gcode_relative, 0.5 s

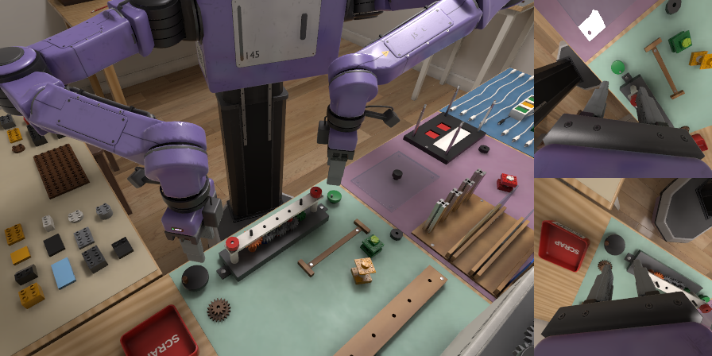R 486 -264 918, 0 1 -100, -87 50 0, 38. L 390 42 918, 0 0 -100, 89 -45 0, 50. Base. Camera 829 -254 1404, -67 22 -71, 31 95 0

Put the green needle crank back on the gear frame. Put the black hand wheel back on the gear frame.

T1 G91 G1 X3.2 Y-18.0 Z-49.6 A-0.2 B0.0 C34.6 S68.4
T2 G91 G1 X-5.1 Y13.3 Z-56.4 A-0.1 B0.0 C30.7 S64.7
